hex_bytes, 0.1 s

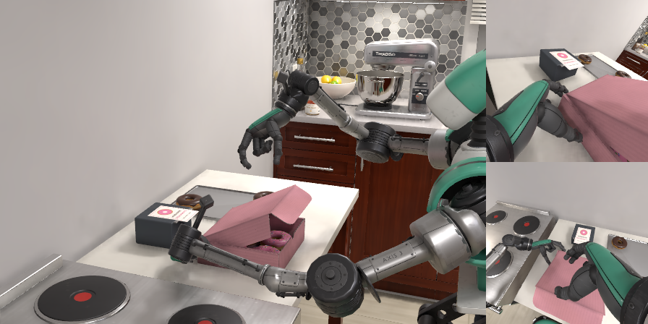R 46 428 1353, -1 82 -58, -92 22 33, 60, tips 15 9 124, 24 84 125, 6 84 125, -10 40 66, -22 39 60. L -83 640 1301, 54 62 57, 73 -1 -68, 90, tips 15 6 125, 24 -99 126, 6 -99 126, -10 -40 66, -22 -39 59. Base. Camera 681, 0 30 95, 100 0 0

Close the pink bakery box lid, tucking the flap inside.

7E07D98347BC7FD7D55E78008008008008008008008008008008008008008008008188117F58008008000FC800800800800800800800800800800800800800800800800800800
